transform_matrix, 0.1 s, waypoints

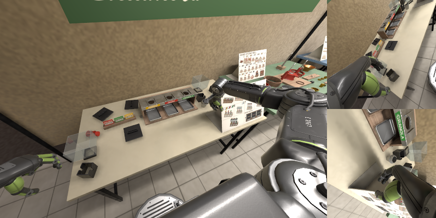R 449 -570 152, -44 -48 -76, 87 -4 -49, 27, tips 15 26 124, 23 68 126, 6 68 125, -10 40 66, -21 39 59. L 332 300 254, 0 0 -100, -82 58 0, 59, tips 15 -10 125, 24 -84 125, 6 -84 126, -10 -40 66, -22 -39 60. Base. Head -21 45. Camera 98 -30 673, 66 -26 -71, -37 -93 0
right matrix: -0.206 0.874 -0.441 0.449 0.876 -0.036 -0.480 -0.570 -0.435 -0.485 -0.758 0.152; gripper: 0.027; thumb: 0.015 0.026 0.124; index: 0.023 0.068 0.126; middle: 0.006 0.068 0.125; ring: -0.010 0.040 0.066; little: -0.021 0.039 0.059
left matrix: -0.577 -0.816 0.000 0.332 -0.816 0.577 -0.003 0.300 0.002 -0.002 -1.000 0.254; gripper: 0.059; thumb: 0.015 -0.010 0.125; index: 0.024 -0.084 0.125; middle: 0.006 -0.084 0.126; ring: -0.010 -0.040 0.066; little: -0.022 -0.039 0.060
base: 0.000 0.000 0.000
head: -0.375 0.782

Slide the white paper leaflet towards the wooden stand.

right matrix: -0.206 0.873 -0.443 0.438 0.877 -0.036 -0.478 -0.582 -0.433 -0.487 -0.758 0.134; gripper: 0.021; index: 0.023 0.061 0.126; middle: 0.006 0.064 0.125; ring: -0.010 0.041 0.065
left matrix: -0.570 -0.821 0.002 0.332 -0.821 0.570 -0.004 0.300 0.002 -0.004 -1.000 0.254; middle: 0.006 -0.085 0.126; ring: -0.010 -0.040 0.065; little: -0.021 -0.039 0.059
base: 0.000 0.001 0.000
